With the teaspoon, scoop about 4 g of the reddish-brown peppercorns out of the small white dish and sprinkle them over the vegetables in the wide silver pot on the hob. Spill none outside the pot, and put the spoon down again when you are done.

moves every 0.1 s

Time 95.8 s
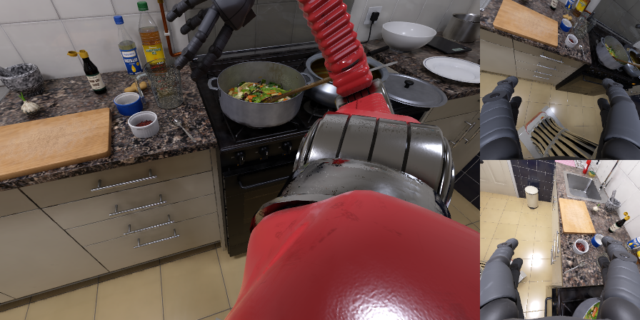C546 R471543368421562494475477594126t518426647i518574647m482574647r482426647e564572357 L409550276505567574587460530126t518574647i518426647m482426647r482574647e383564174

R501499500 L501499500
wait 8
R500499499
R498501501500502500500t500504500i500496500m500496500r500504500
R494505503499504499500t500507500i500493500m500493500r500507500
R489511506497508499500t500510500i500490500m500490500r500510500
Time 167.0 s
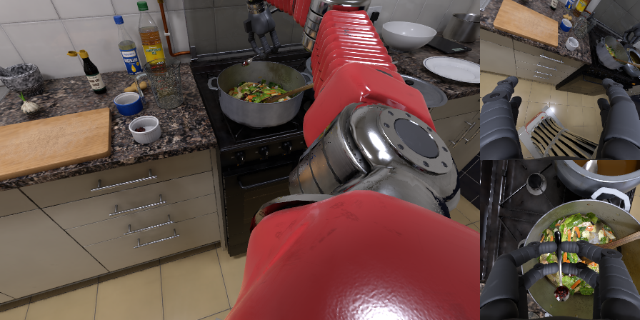C546 R521582457527594522548507413003t518489630i518508630m482509630r482490631e541534371 L409550276505567574587460530126t518574647i518426647m482426647r482574647e383563173

R513491507513500484500
R507491503512499484500
R503492501511498483500
R501492499511498483500
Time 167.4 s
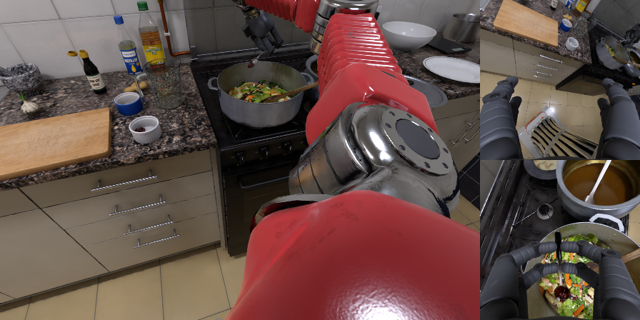C546 R524579459544582536551510415003t518489630i518508630m482509630r482490631e544535370 L409550276505567574587460530126t518574647i518426647m482426647r482574647e383563173

R500493498511499483500
R499494498511499484500
R499495498511498484500
R498496497511498483500
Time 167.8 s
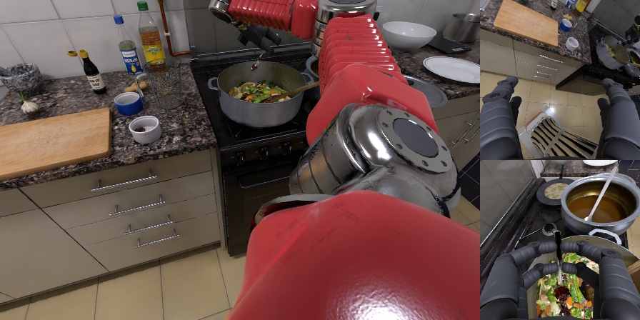C546 R524576459562560550556511418003t518489630i518508630m482509630r482490631e545536370 L409550276505567574587460530126t518574647i518426647m482426647r482574647e383563173

R498497496511498484500
R498497496510498485500e495500500
R499498497508499488500
R498497497506499491500
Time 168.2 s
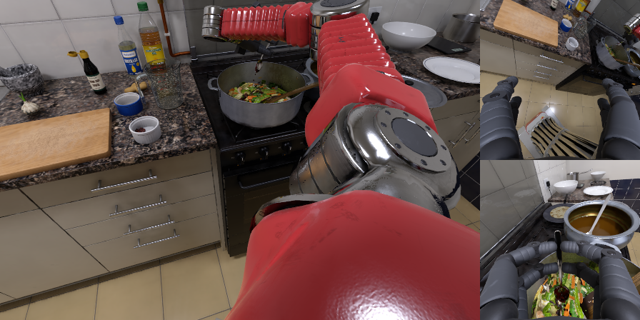C546 R523575458571540558560510421003t518489630i518508630m482509630r482490631e543537371 L409550276505567575587460530126t518574647i518426647m482426647r482574647e383564173

R494496495
R488493493
R480488489497501503500
R473486485495502505500
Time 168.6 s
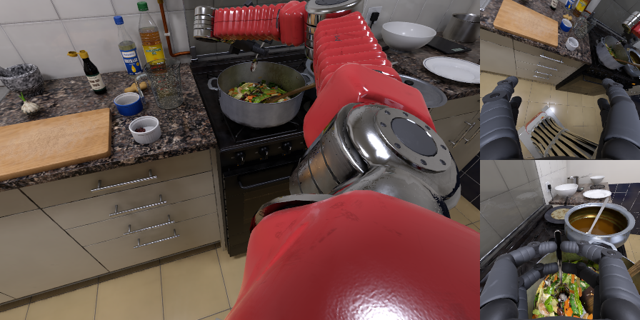C546 R517572455571540558560509420003t518489630i518508630m482509630r482490631e541536371 L409551276505567574587461530126t518574647i518426647m482426647r482574647e383564173

R467485482494503507500
R464486480493503507500
R462489478493502507500
R460493476493501506500
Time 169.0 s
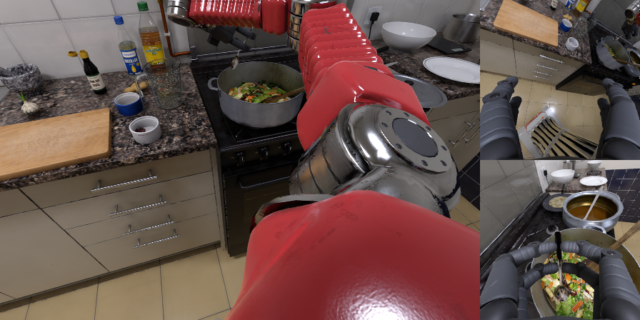C546 R502568446568552552557507418003t518489630i518508630m482509630r482490631e532533372 L409551276505567574587460530126t518574647i518426647m482426647r482574647e383564173

R458498474493500506500e475491500
R457501474494499505500e475492499
R456503473494498505500e474494499
R456505474494497504500
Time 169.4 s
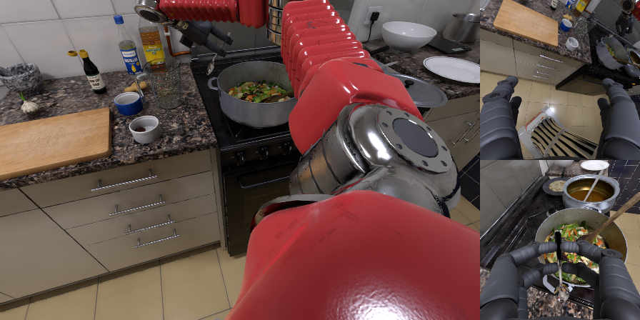C546 R484569435563561548558504419003t518489630i518508630m482509630r482490631e522529372 L409550276505567574587460530126t518574647i518426647m482426647r482574647e383563173

R457508476496497504500
R459512478497496502500
R460515480498496502500
R460517481499495501500
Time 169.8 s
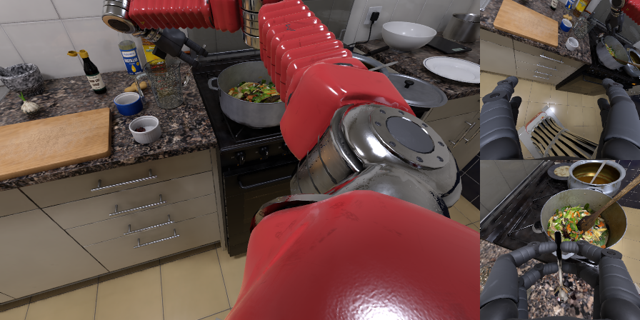C546 R466575426559565549562503422003t518489630i518508630m482509630r482490631e510530371 L409550276505567574587460530126t518574647i518426647m482426647r482574647e383563173

R460518482500495500500e468498492
R459518482500495500500e466497490
R460517482500495501500
R462518482500495501500
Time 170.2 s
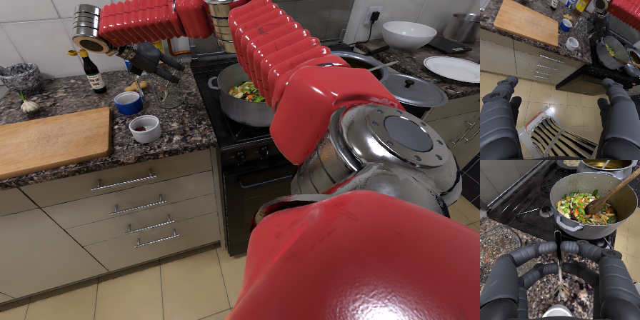C546 R449582419555565553568503426003t518489630i518508630m482509630r482490631e497530367 L409550276505567574587460530126t518574647i518426647m482426647r482574647e383563174

R466517483500495500500
R470514486500496500500
R478509490500497501500
R486505493500498501500
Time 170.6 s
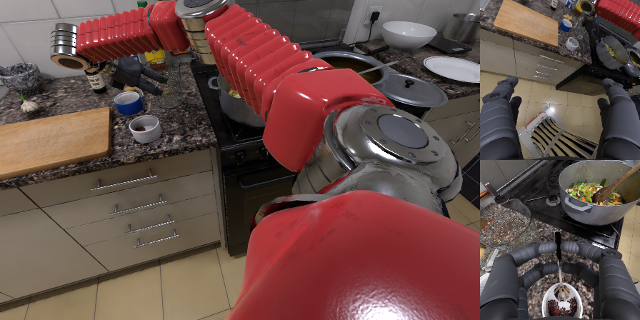C546 R438588414552565556571503430003t518489630i518508630m482509630r482490631e486533363 L409550276505567574587460530126t518574647i518426647m482426647r482574647e383563174

R495502497
hold
hold
hold
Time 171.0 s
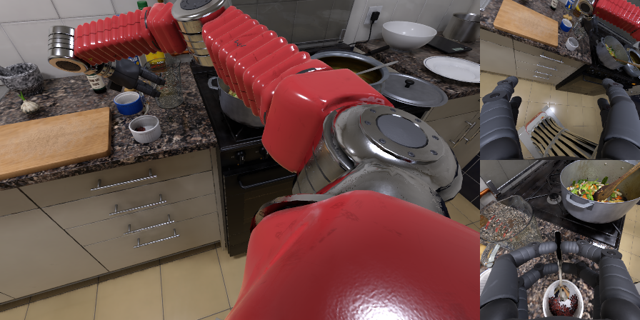C546 R436589414552565556572503430003t518489630i518508630m482509630r482490631e484534363 L409550276505567574587460530126t518574647i518426647m482426647r482574647e383563174

hold
R501498499
hold
hold
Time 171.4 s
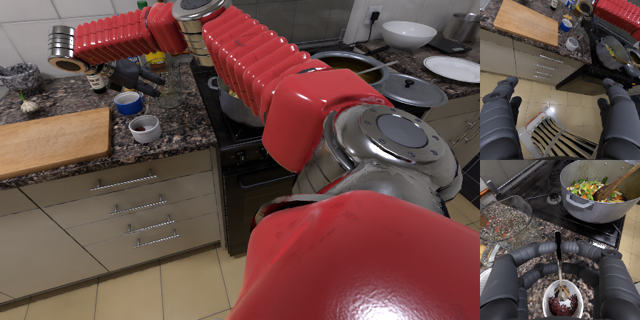C546 R436588414552565556572503430003t518489630i518508630m482509630r482490631e485534363 L409550276505567574587460530126t518574647i518426647m482426647r482574647e383563174

hold
hold
hold
hold
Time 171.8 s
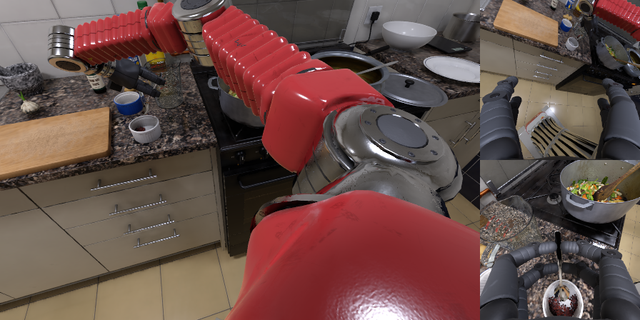C546 R436588414552565556572503430003t518489630i518508630m482509630r482490631e485534363 L409550276505567574587460530126t518574647i518426647m482426647r482574647e383563174

hold
hold
hold
hold
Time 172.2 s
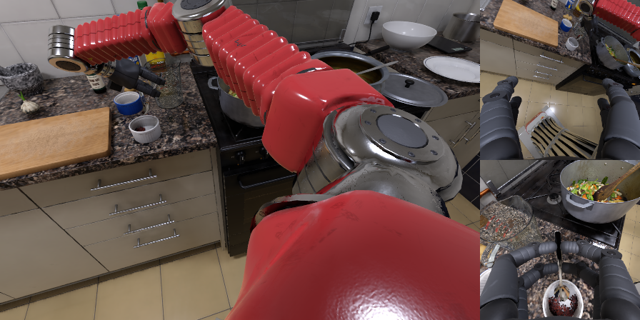C546 R436588414552565556572503430003t518489630i518508630m482509630r482490631e485534363 L409550276505567574587460530126t518574647i518426647m482426647r482574647e383563174

hold
hold
hold
hold
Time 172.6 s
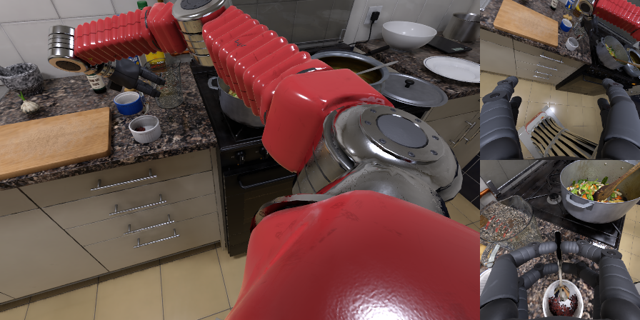C546 R436588414552565556572503430003t518489630i518508630m482509630r482490631e485534363 L409550276505567574587460530126t518574647i518426647m482426647r482574647e383563174

hold
hold
hold
hold
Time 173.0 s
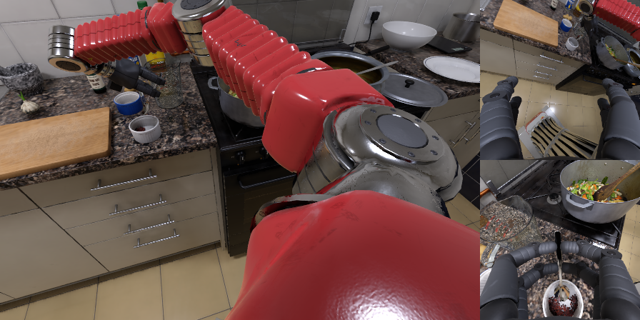C546 R436588414552565556572503430003t518489630i518508630m482509630r482490631e485534363 L409550276505567574587460530126t518574647i518426647m482426647r482574647e383563174

hold
hold
hold
hold
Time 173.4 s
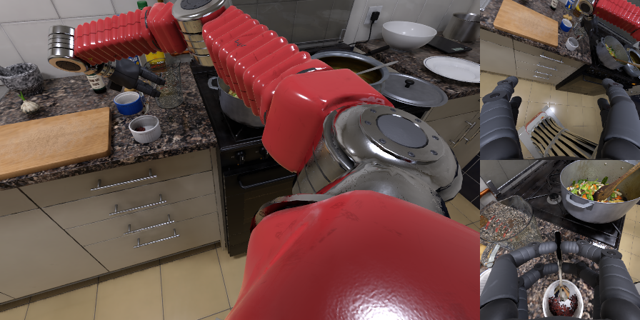C546 R436588414552565556572503430003t518489630i518508630m482509630r482490631e485534363 L409550276505567574587460530126t518574647i518426647m482426647r482574647e383563174

hold
hold
R500506499501499499500
R499514499502499498500
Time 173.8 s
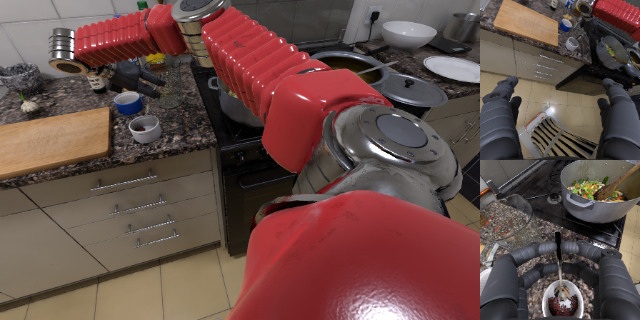C546 R436590414552564557572503431003t518489630i518508630m482509630r482490631e484534363 L409550276505567574587460530126t518574647i518426647m482426647r482574647e383563174

R498522498502499498500
R498526498502499498500
R498526497501499499500
R498523497499499501500
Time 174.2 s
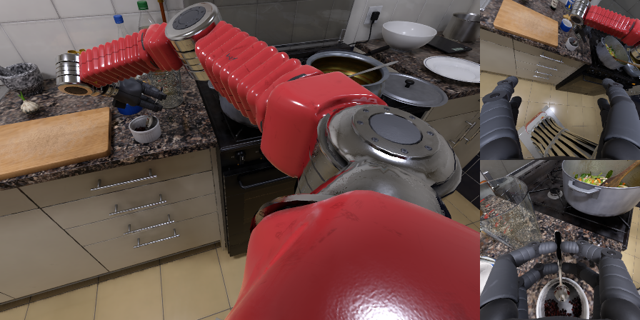C546 R435601413553562559573503432003t518489630i518508630m482509630r482490631e481540361 L409550276505567574587460530126t518574647i518426647m482426647r482574647e383563174

R498517497496499504500
R497510496494500506500
R497506495493500507500
R496505493492500507500
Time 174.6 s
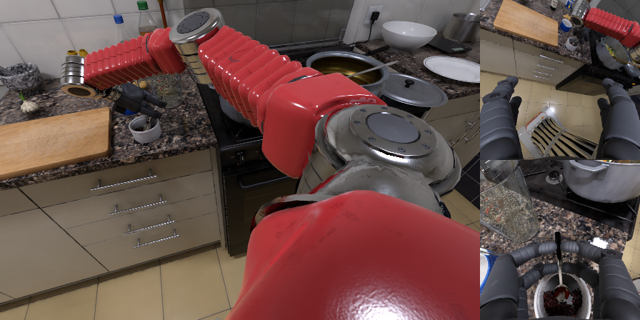C546 R433606411547570553573503432003t518489630i518508630m482509630r482490631e482542362 L409550276505567574587460530126t518574647i518426647m482426647r482574647e383563174

R496504493493500506500
R496503494493500506500
R498502496493500506500
R500502498492500507500
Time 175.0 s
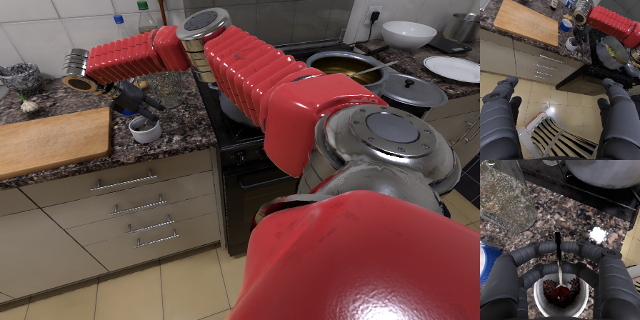C546 R432608409541579546573502432003t518489630i518508630m482509630r482490631e485542363 L409550276505567574587460530126t518574647i518426647m482426647r482574647e383563174

R502502502490500509500
R505502505487500512500
R506501506486500513500
R506500505486500513500
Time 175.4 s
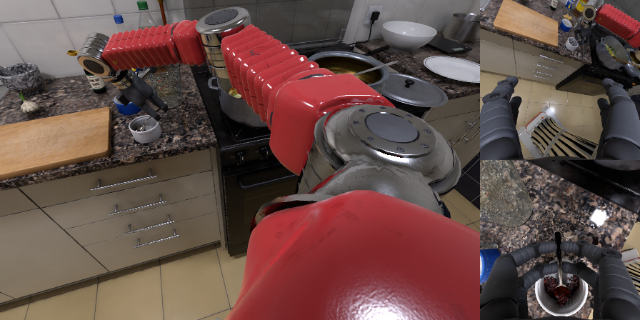C546 R432610410527591531573501431003t518489630i518508630m482509630r482490631e492542366 L409550276505567574587460530126t518574647i518426647m482426647r482574647e383563173

R505498504486500513500
R504496503487500512500
R504492503488501512500
R504489502488501511500t500502499m500495497
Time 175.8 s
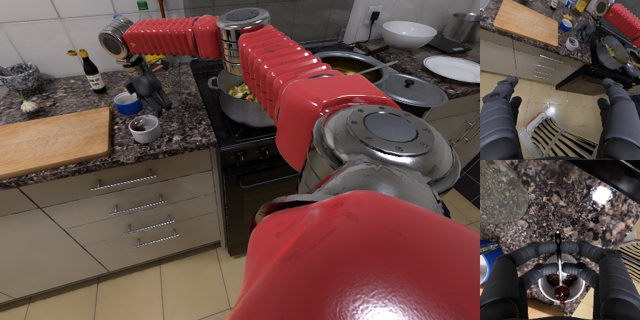C546 R433609411511599513572501431003t518489630i518508630m482509630r482490631e501542369 L409550276505567574587460530126t518574647i518426647m482426647r482574647e383563174

R505486501487502511500
R505485501487502512500
R504486500489502510500
R503489500492501508500
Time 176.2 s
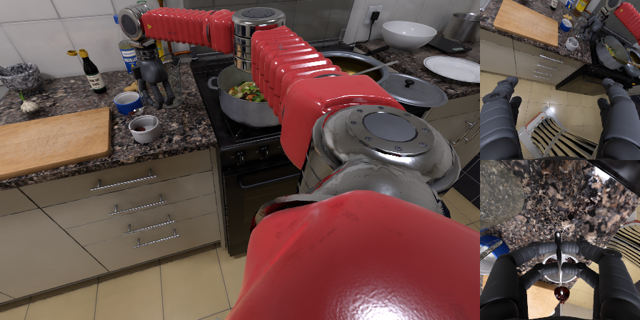C546 R434604411498600498570500429003t518489630i518508630m482509630r482490631e507542371 L409550276505567574587460530126t518574647i518426647m482426647r482574647e383563174

R501493499495501505500
hold
hold
hold
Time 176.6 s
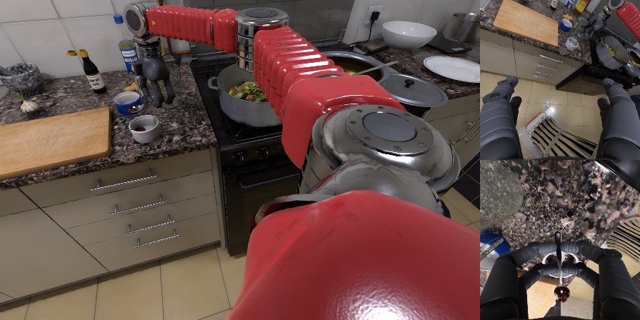C546 R434603411493600493570500428003t518489630i518508630m482509630r482490631e508542371 L409550276505567574587460530126t518574647i518426647m482426647r482574647e383563174

hold
hold
R500499499
hold
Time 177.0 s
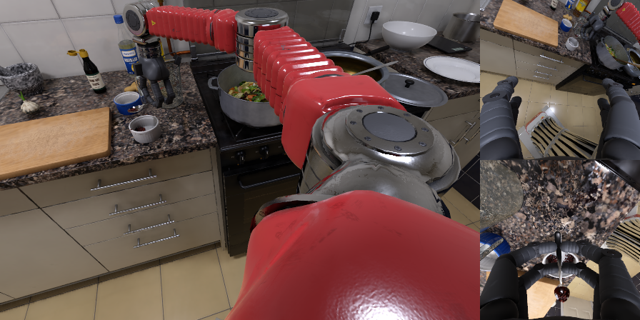C546 R434603411493600493570500428003t518489630i518508630m482509630r482490631e508542371 L409550276505567574587460530126t518574647i518426647m482426647r482574647e383563174

hold
hold
R505496500
R509493500499502501500
R517488501498504502500
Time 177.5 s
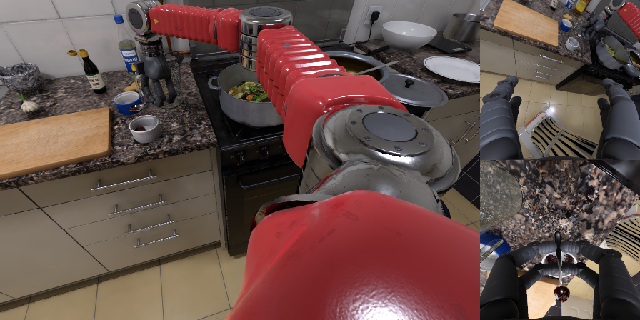C546 R436601411492599493569500427003t518489630i518508630m482509630r482490631e510542371 L409550276505567574587460530126t518574647i518426647m482426647r482574647e383563174

R524484501498506503500
R531481503498507503500
R537479505497508503500
R542480509497509502500
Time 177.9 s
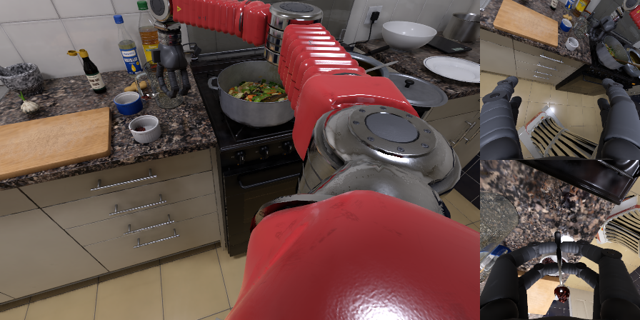C546 R449594413487599490561500421003t518489630i518508630m482509630r482490631e523540373 L409550276505567574587460530126t518574647i518426647m482426647r482574647e383563174

R544481513499509501500
R547484516500508499500
R549485519500508498500
R549488520501507498500
